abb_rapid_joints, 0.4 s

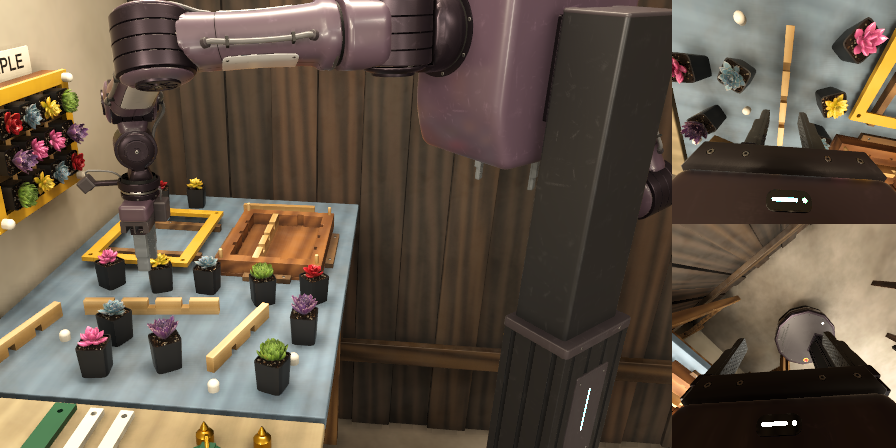R joints -29 6 10 141 24 -114 41, 278 -303 972, 0 -1 -100, -93 -36 0, 110. L joints 86 72 -110 86 -66 0 -19, 439 463 914, 0 0 -100, 84 -55 0, 40. Torso joints 830. Base. Camera -550 764 1411, 74 -54 -40, -58 -81 2
T_ROB_R: MoveAbsJ [-29.0,6.0,9.8,140.6,24.2,-114.3,40.7], vmax, fine, tool0;
T_ROB_R: g_MoveTo 110.0;
T_ROB_L: MoveAbsJ [85.8,72.2,-110.0,86.0,-66.0,0.3,-19.2], vmax, fine, tool0;
T_ROB_L: g_MoveTo 40.3;
Set_torso [830.4];
Set_base [0.0,0.0,0.0];

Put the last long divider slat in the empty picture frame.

T_ROB_R: MoveAbsJ [-29.0,5.9,9.8,140.6,24.2,-114.2,40.7], vmax, fine, tool0;
T_ROB_L: MoveAbsJ [79.4,68.9,-111.2,81.8,-58.6,0.4,-19.7], vmax, fine, tool0;
Set_base [0.3,0.0,0.0];
